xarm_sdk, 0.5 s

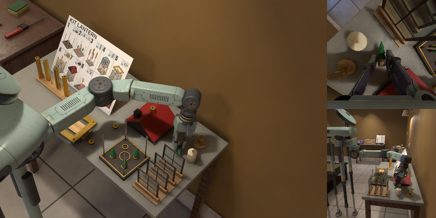R 688 -400 63, -22 -1 -98, -64 76 13, 23. Base. Camera -303 -812 1504, 59 30 -75, 54 -84 8
arm.set_servo_cartesian([687.7, -400.4, 62.6, 172.3, -9.8, -138.8])
arm.set_gripper_position(164)
base.move(0.0, 0.0, 0.0)

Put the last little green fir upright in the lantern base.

arm.set_servo_cartesian([738.2, -332.7, 174.5, 172.4, -9.5, -135.1])
arm.set_gripper_position(147)
